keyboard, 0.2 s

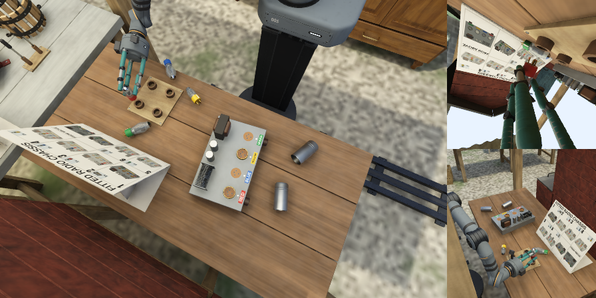R -392 709 454, -13 16 -98, 38 92 10, 43. Base. Camera 820, -4 95 30, 100 4 0

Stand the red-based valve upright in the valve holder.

> d2 f8 w1 k3 e3 l3 x11
